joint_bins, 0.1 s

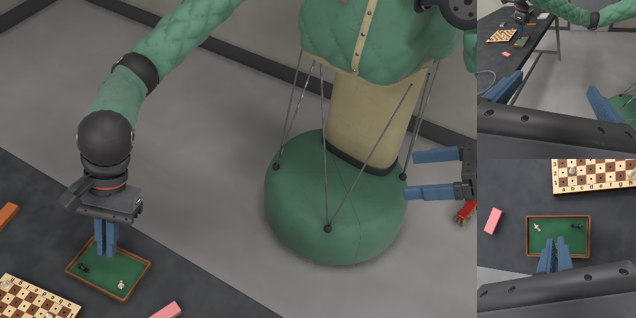R joints 60 15 -44 88 -136 98 21, 928 0 52, 37 18 -91, 43 -90 0, 6. L joints 10 41 25 133 103 -89 138, 545 358 175, 36 -83 -43, -92 -25 -29, 110. Torso joints 506. Camera 1140 474 804, -51 -43 -74, -64 77 0

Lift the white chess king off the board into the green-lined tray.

127 128 127 128 128 127 128 10 128 128 128 128 128 128 128 255 128
